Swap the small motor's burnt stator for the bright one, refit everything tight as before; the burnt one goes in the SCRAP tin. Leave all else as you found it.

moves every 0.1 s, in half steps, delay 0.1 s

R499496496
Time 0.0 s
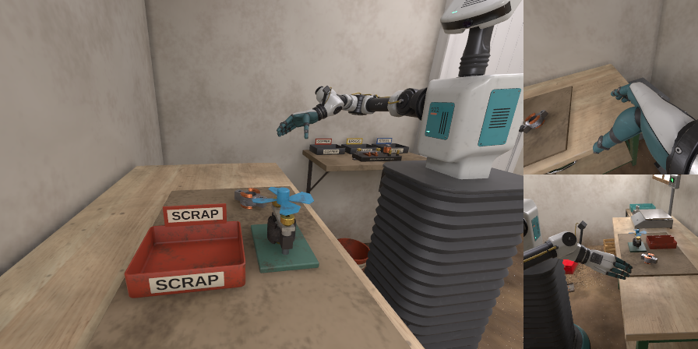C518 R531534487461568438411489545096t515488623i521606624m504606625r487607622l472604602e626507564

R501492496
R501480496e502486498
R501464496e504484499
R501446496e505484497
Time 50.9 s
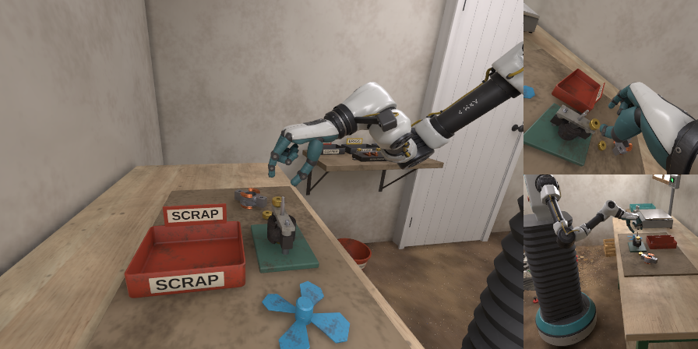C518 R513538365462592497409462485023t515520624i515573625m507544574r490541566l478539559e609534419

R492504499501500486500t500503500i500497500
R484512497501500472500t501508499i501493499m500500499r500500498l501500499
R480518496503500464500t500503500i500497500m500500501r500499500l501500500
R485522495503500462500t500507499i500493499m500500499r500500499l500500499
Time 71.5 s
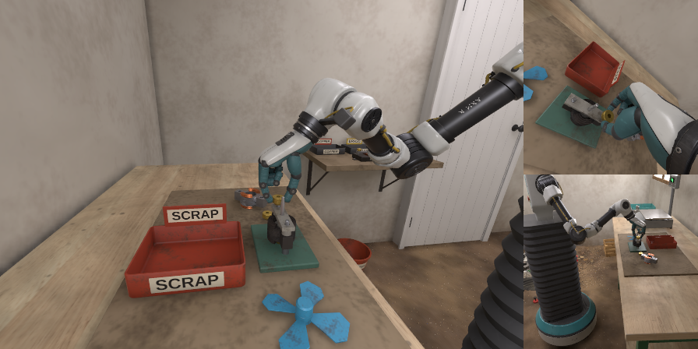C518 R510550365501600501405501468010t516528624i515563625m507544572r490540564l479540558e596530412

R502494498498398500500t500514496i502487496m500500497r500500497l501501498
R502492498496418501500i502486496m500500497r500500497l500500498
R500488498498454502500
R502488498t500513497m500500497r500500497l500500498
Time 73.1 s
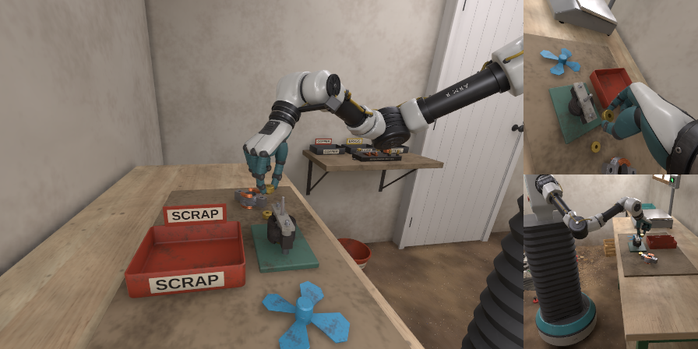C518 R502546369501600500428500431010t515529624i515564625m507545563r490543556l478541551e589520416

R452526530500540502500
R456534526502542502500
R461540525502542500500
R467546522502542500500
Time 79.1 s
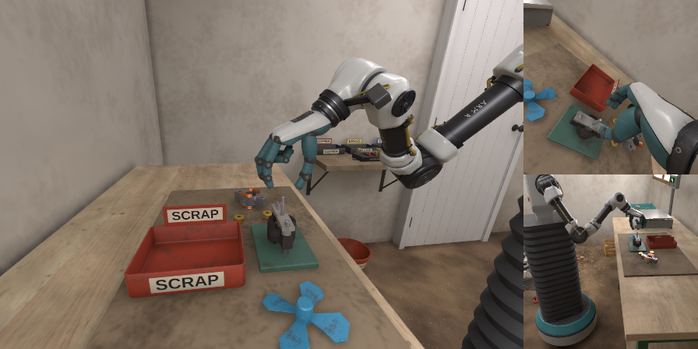C518 R512539355490599498402490484040t515519625i524575625m506574625r490540566l479539559e596538393

R498520498503500482500m500499500
R500530498t501507499i499496499m500496499r500500498l500500499
R502538500t500501500i499500500m500499500r500501500l500499500
R504544501500500500500i500501500m500501500r500500501
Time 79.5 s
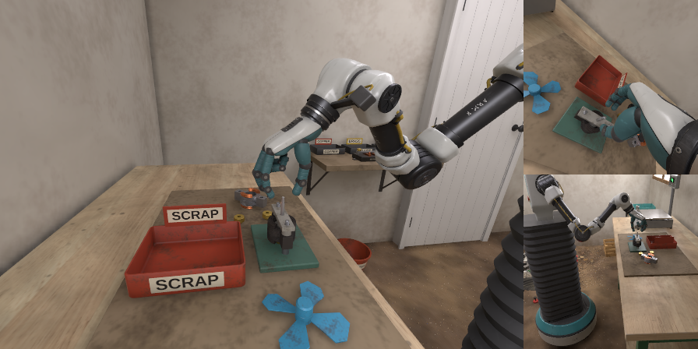C518 R511544355500600500401500484032t515523624i523571625m506571625r490540565l479539559e596539391

R504544499r500500501l500500501
R502540498
R502528498
R502514498
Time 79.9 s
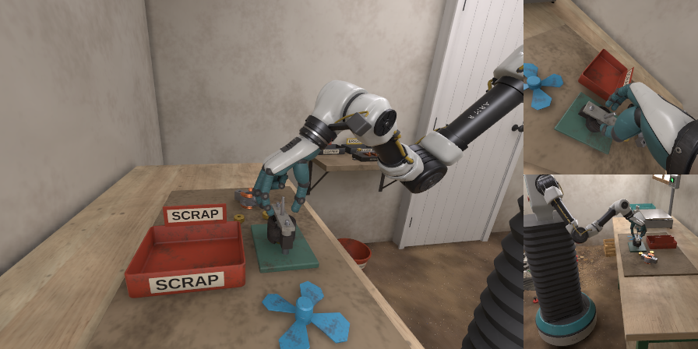C518 R511553355500600500401500484036t515521625i524572625m506573625r490540566l479539560e600541391

hold
hold
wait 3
R502496500
R502496502
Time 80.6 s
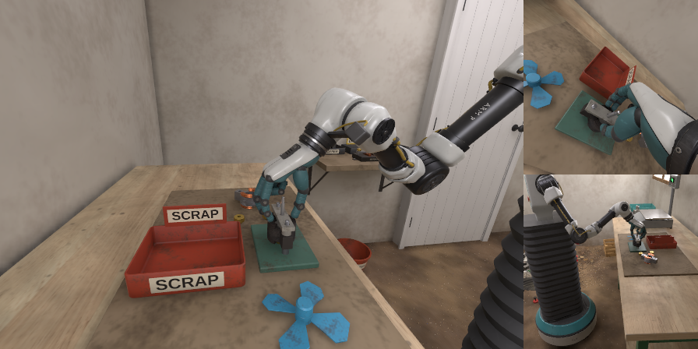C518 R511554355500600500401500484036t515521625i524572625m506573625r490540566l479539560e600542391

hold
hold
hold
R500498498t500513500i500489500m500489500
hold
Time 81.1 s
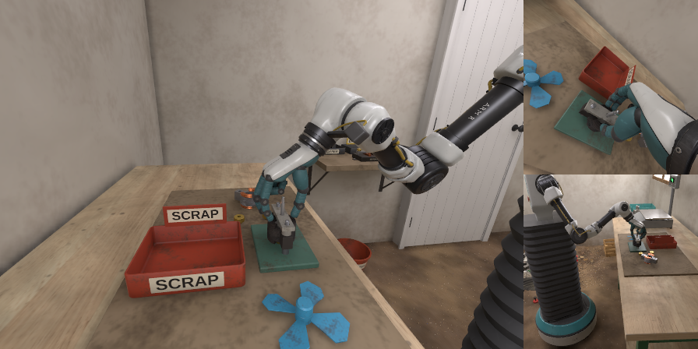C518 R511554355500600500401500484035t515522625i524572625m506572625r490540566l479539560e600541392

R502498498t500506500m500492500
Rt501505498i500500499m500500499r500500499l500500499
Rt502513495i499497498m499497497r500500497l500500497
R502494498t502520492i499493497m499494496l501500497
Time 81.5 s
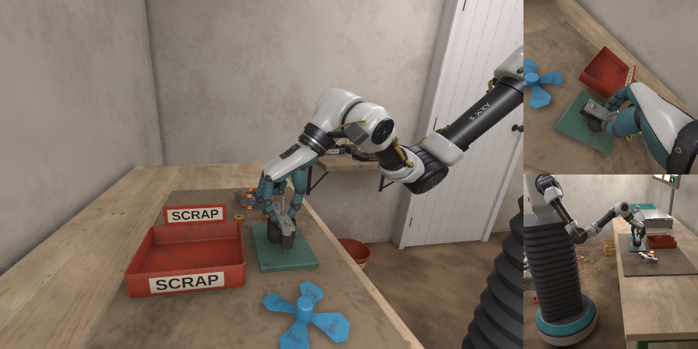C518 R511555355500600500401500484021t515529625i524565625m507565625r490540565l479539559e600541392

R502478498t502518494r500500497
R500458498i499491497m500492497r500500497l501501497
R500446498r500500497
R500444498r500500497l500500498
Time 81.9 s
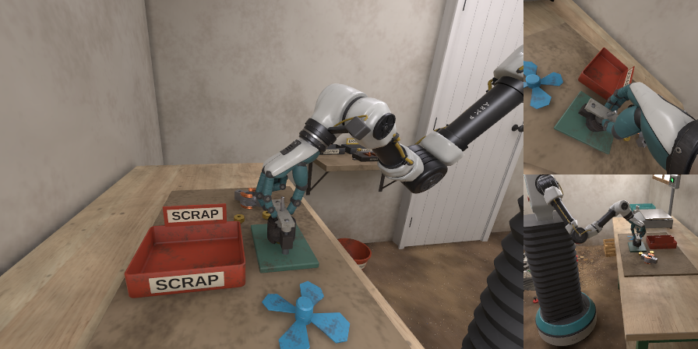C518 R511550355500600500401500484019t515531624i524565625m506565624r490540561l479540555e597540392

R502444498r500500497l500500498
R500444502
R484452511
R463464526r500501498l500501498
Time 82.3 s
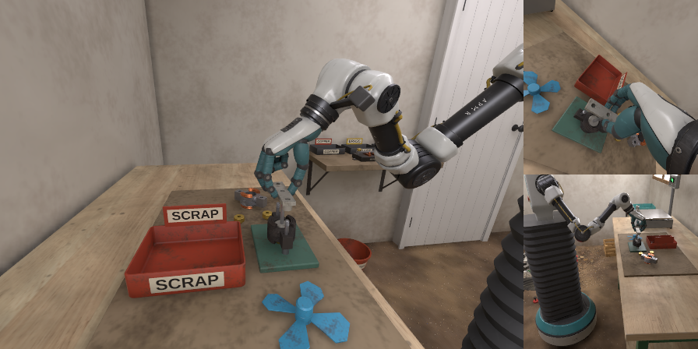C518 R511540356500600500401500484019t515531624i524565625m506565624r490540558l479540553e592536392

R437484543
R420502558
R413520565t501517495r499501499l500501499
R411532563
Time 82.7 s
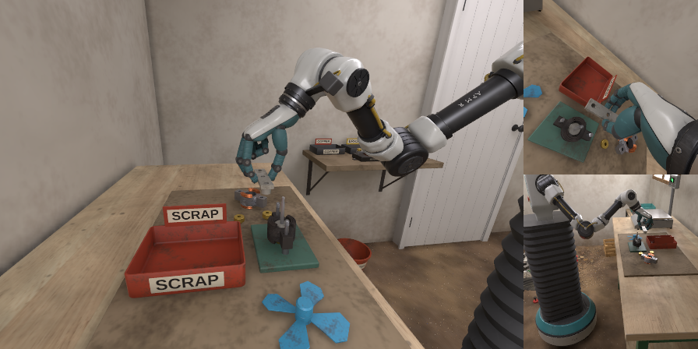C518 R497538365500600500401500484019t515531624i524565625m506565624r491541557l479541551e585528396

R416544560
R421554554r500502500
R429570552
R441580542
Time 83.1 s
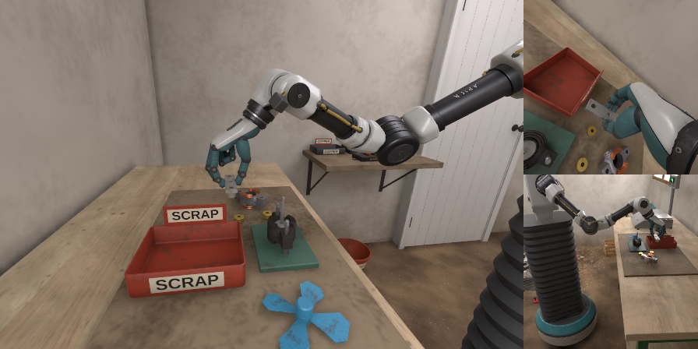C518 R480548376501600500401501484019t514531624i524564625m506565624r490542556l478542551e578522392

R460582529
R479574514
R495558505
R502540500
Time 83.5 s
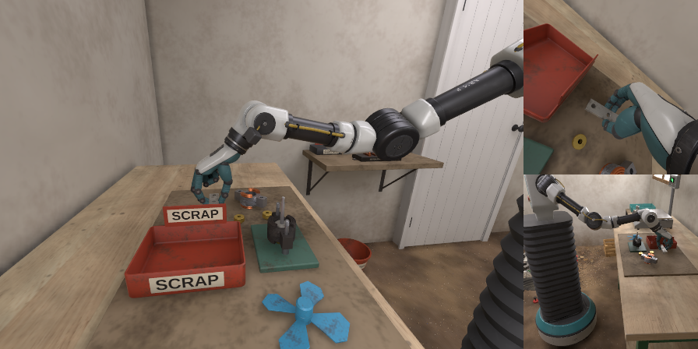C518 R471564382501600500401500484019t514531624i524564625m506565624r490543556l478542551e576519386

R504518499
hold
hold
hold
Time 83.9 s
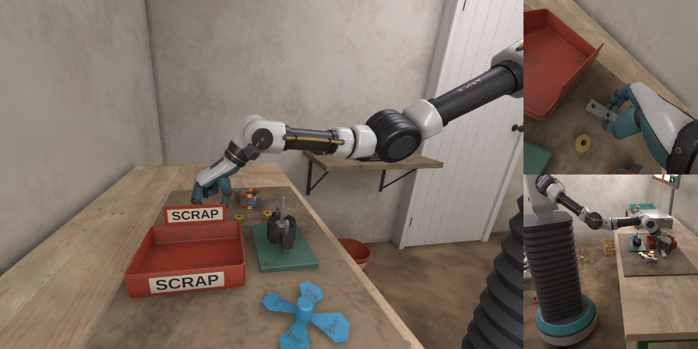C518 R471568382500600500401500484019t514531624i524564625m506565624r490543556l478542551e576519386

hold
hold
hold
R506494499
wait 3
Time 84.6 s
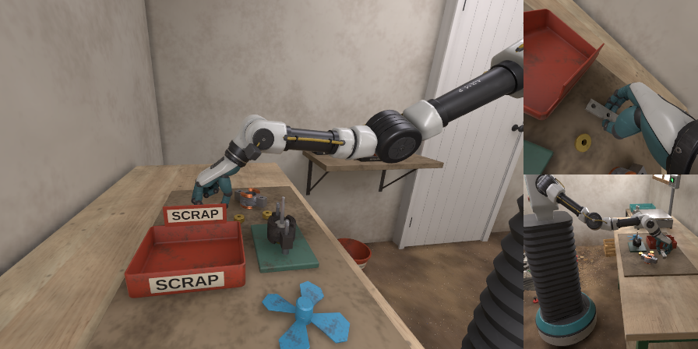C518 R472568382500600500401500484019t514531624i524564625m506565624r490543556l478542551e576520386

R502498498t501509498i499496499m500496499
Rt499500500i500499500m500499500
R504494499t500498500i500502500m500502500
R504488499t500496500i500504500m500504500
R504478501t501489500i500511500m500511500r500499502l500499501
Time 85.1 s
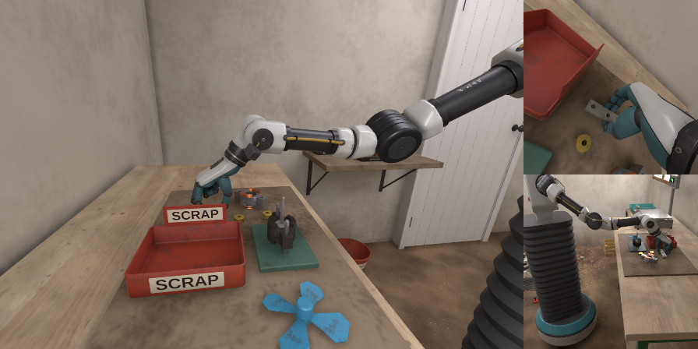C518 R472568382500600500401500484024t514528624i524567625m506567624r490543556l478542551e576520386

R504462499500500502500t501477500i500523501m500522501r500500504l501498505
R513432494499500508500i500519501r500499504l500499504
R525406488497500514500i500511500r500499503l501498504
R541398479499500518500r500497504l500499504
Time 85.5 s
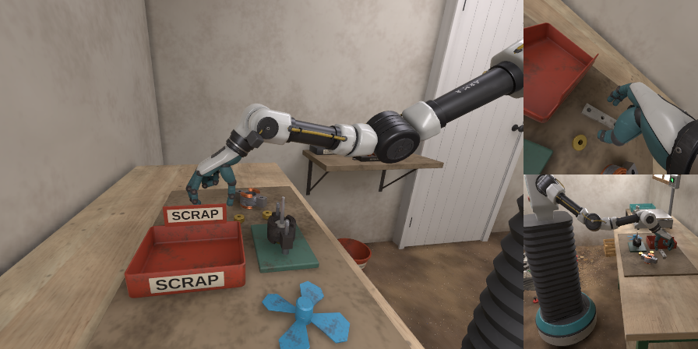C518 R473556381495600499401495484067t515506624i524588626m506588625r490542561l478540555e579522392

R556408470499500518500r500498505l501499504
R573422457496500520500r500499503
R583434448496500520500r500500502
R595448440496500520500
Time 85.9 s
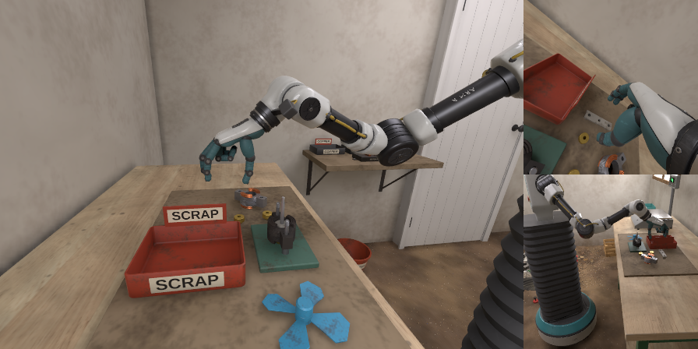C518 R486540373481598498403481484069t515505624i524589625m506589625r490540565l479539559e589528404

R599458439497500518500
R601470438497498518500
R602478436496498520500
R588488443497500516500
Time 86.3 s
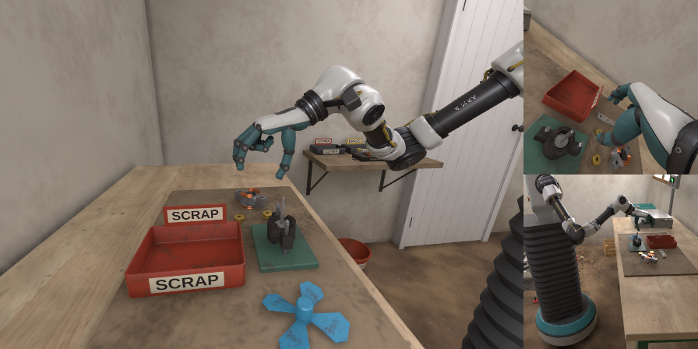C518 R505534362468595495407467484069t515505624i524589625m506589625r490540566l479539559e601535410

R569492456498500512500
R540496473499500508500
R517498487
hold
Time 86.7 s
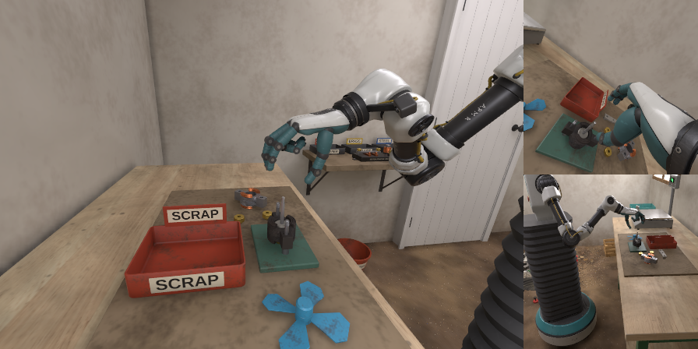C518 R515533356462592494409461485069t515505624i524589625m506589625r490540566l479539559e608542405

hold
hold
R502498498
R501500496
hold
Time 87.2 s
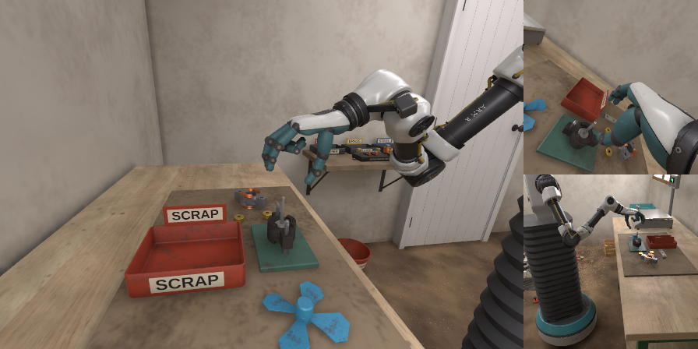C518 R515533356462592494409461485069t515505624i524589625m506589625r490540566l479539559e608542405

hold
hold
R493504497503500486500
R483512495503500472500
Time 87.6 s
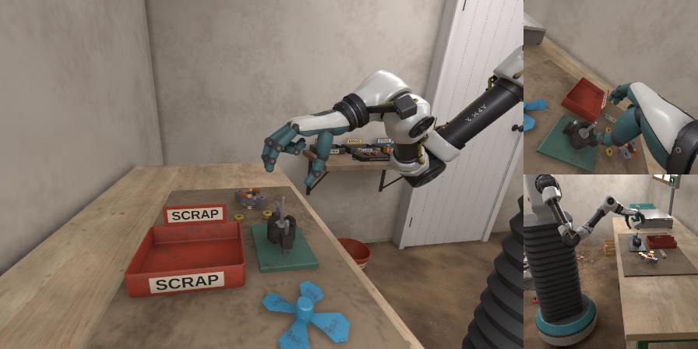C518 R514533356462593494409462485069t515505624i524589625m506589625r490540566l479539559e607542403

R481518494505500464500
R485522495505500462500
R489522496505500462500
R493524497505500464500
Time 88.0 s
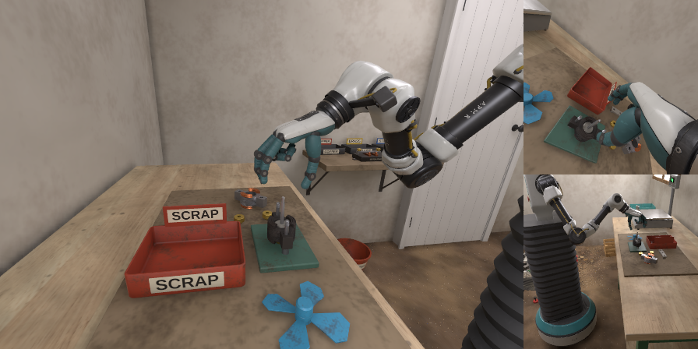C518 R512538355487599498402486484069t515505624i524589625m506589625r490540566l479539559e597539394

R498532498504500476500
R502542498
R504548499
R504548499
